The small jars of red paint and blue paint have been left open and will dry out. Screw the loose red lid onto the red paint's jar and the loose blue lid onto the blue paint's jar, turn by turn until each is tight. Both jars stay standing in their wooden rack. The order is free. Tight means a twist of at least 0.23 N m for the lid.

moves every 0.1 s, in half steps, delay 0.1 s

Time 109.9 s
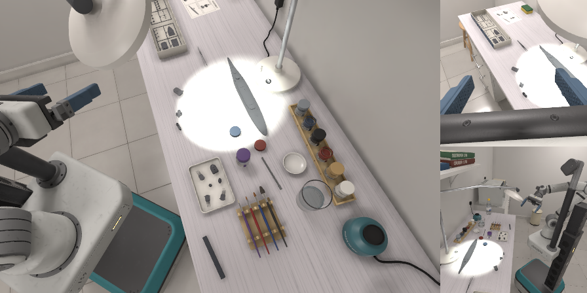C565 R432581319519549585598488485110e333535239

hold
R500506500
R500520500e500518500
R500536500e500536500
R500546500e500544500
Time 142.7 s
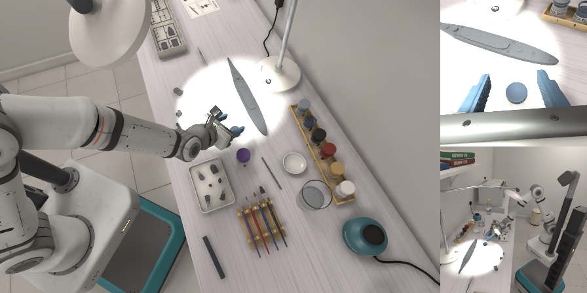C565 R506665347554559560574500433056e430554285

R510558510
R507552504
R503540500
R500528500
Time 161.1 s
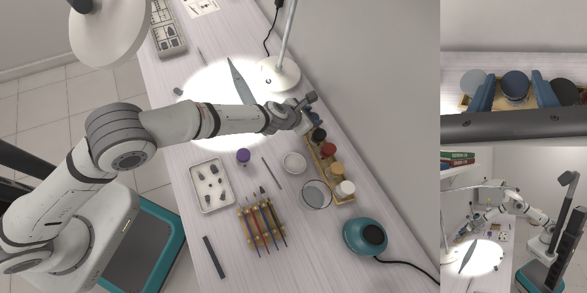C565 R572668354569559542552500415048e459585294

R499500499499464501500
R499500501499464501500
R499500501500462500500
R499500501500462500500
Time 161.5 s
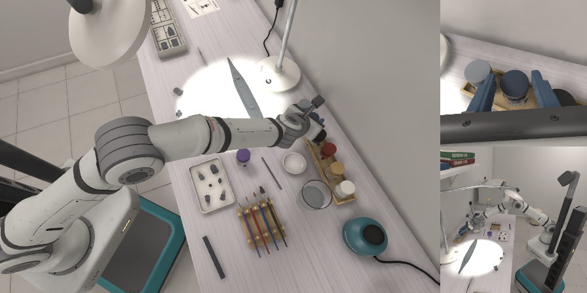C565 R572668355556559557571500430048e462587290

R499500499500464500500
R500498500500464500500
R499500501500462500500
R499500501500462500500
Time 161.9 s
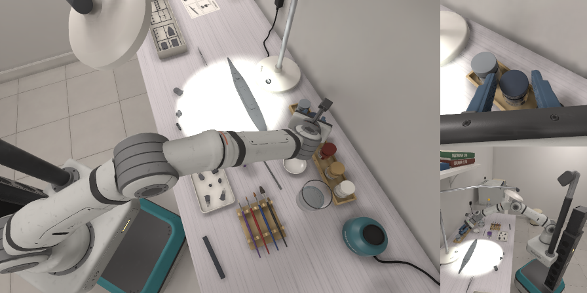C565 R572668355536559572590500456048e469596285

R499500499500464500500
R499500499500472500500
R499500499500480500500
hold
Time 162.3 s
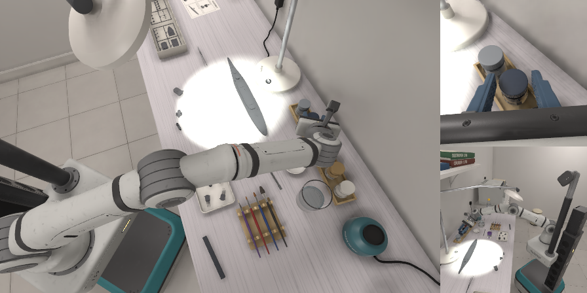C565 R572668355519559578597500476048e474607283

hold
hold
R499500501500500500460
R500500500500500500460
R500498500500500500460
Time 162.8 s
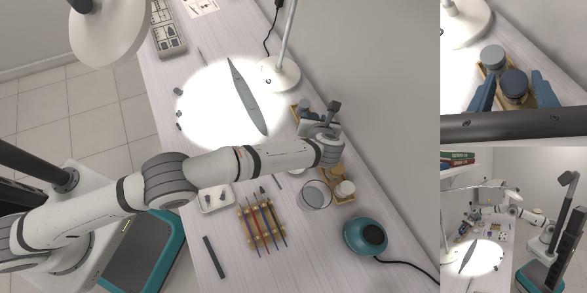C565 R572668355518559578597500477047e474608283

R500500500500500500460
R500500500500500500490
R500500500500500500490
R499508501499500499490
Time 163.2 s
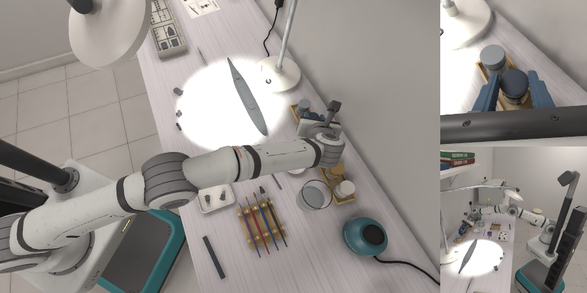C565 R572668355518559578597500477038e474608283

R499522501497500500500
R500530503496504502500
R500530503496514502500
R500530503497524503500
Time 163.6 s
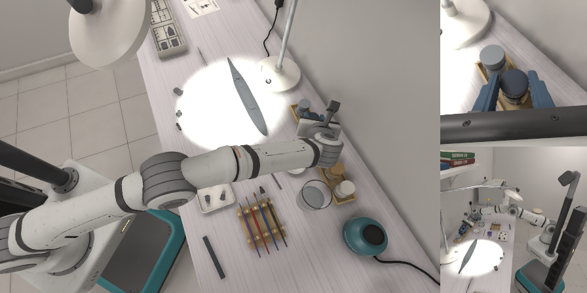C565 R572668355522559577596499473038e473605283

R503530503497532503500
R503530503497536503500
R501530501497538503500
R501530501496538504500
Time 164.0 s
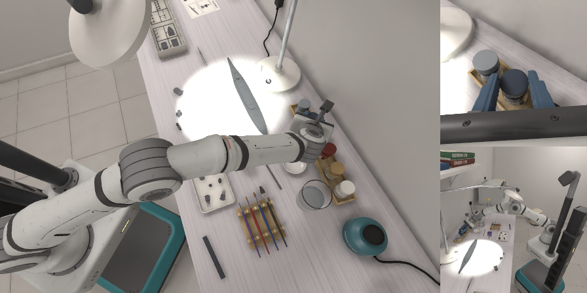C565 R572668355542559570586499449038e468594286

R501530501496538504500
R501530501499538504500
R501530501499540504500
R501530501499538504500
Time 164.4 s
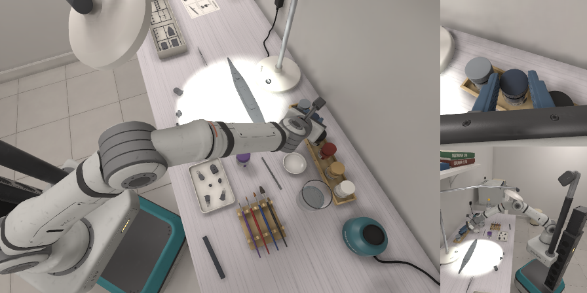C565 R572668354557559557571500429038e464589289

R501530501499538504500
R501532501499538504500
R501532501499538504500
R503534500500538506500
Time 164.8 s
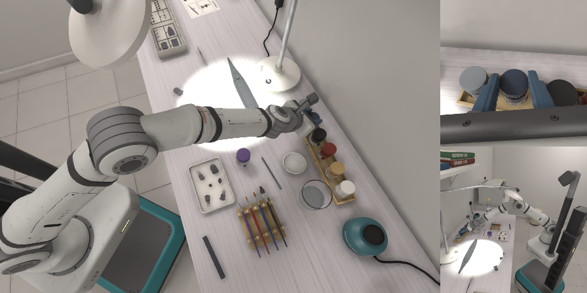C565 R572668354572559536545499411038e459586295

R503538500500538506500
R501540501500538506500
R500544500500538506500
R501546499500538508500
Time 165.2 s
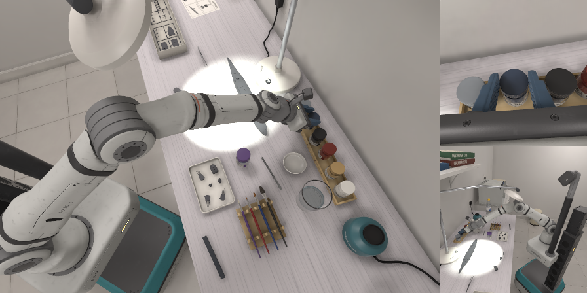C565 R572668353579559517521500402038e457587300

R501548499500538508500
R503552497500540508500
R503552497502540510500
R503552494502540510500
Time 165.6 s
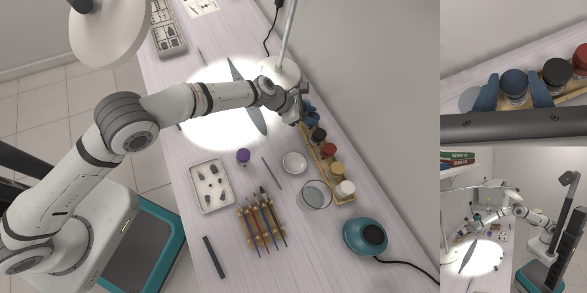C565 R572669353581558492490501401039e457595309

R503552491502540510500
R503552491502538510500
R503552491500532508500
R501554490500522508500
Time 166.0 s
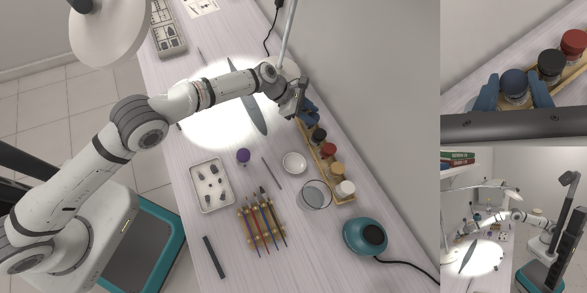C565 R572669353576559473465501406038e458606315

hold
hold
R503536494499504507500
R501520496499504504500
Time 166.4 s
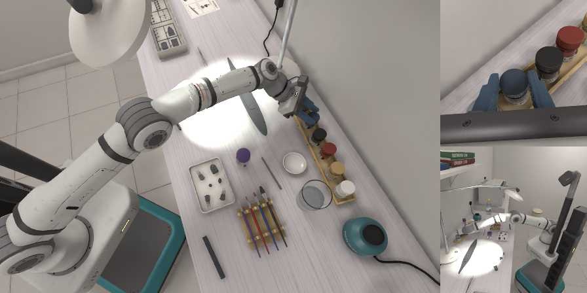C565 R572669353576558470462502407038e458608315

R503510497497504503500
R501504499499502501510
R501502499500500500509
hold
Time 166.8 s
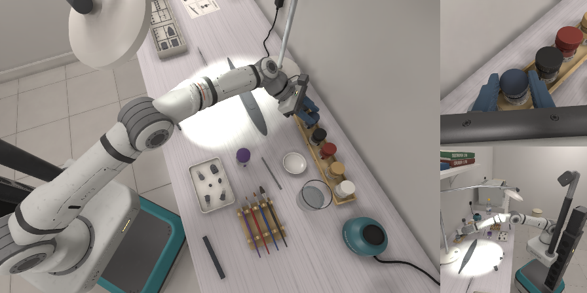C565 R572669353575558468461500408043e458609316

hold
R499500499
hold
hold
hold
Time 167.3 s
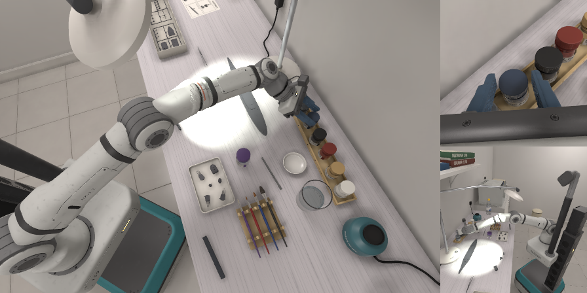C565 R572669353575558469461500408047e458608315

R494468503
R489434500500500500540
R489420473500500500540
R497428442499500501540
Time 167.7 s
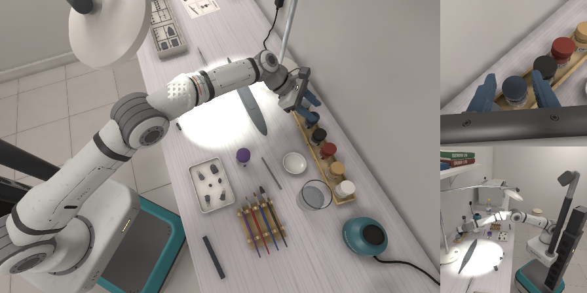C565 R571660353575558469461501408048e456604315

R504444416499500501540
R509462409500502500540
R509480420500502500540
R507488440500500500500
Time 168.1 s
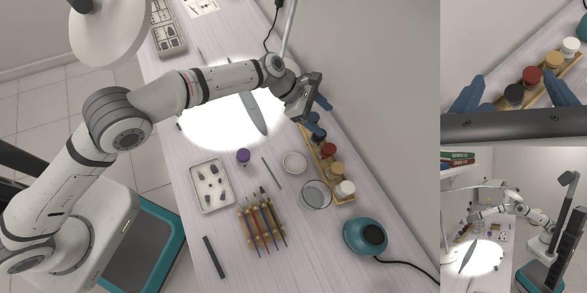C565 R572649335575558468461500408084e454587305

R503494467
hold
hold
hold
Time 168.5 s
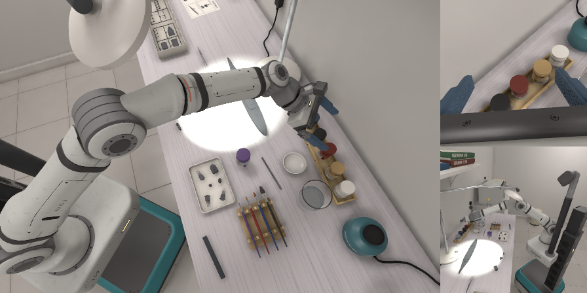C565 R573648329575558468461500408110e453582301

hold
hold
hold
hold
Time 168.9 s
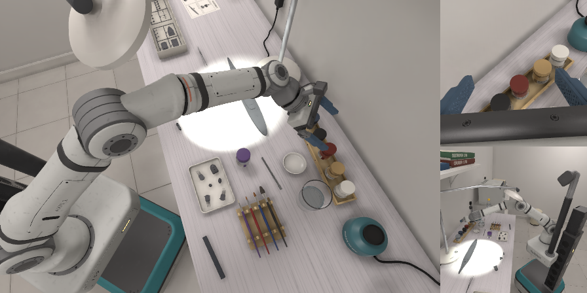C565 R573648329575558468461500408110e453583301

hold
hold
hold
hold
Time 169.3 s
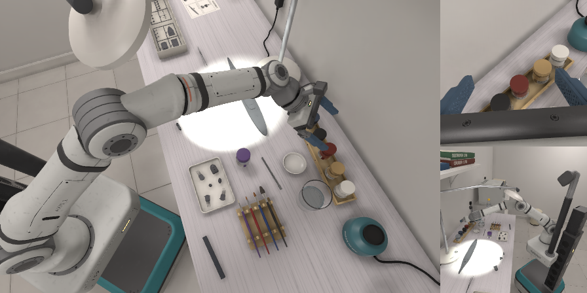C565 R573648329575558468461500408110e453583301

done
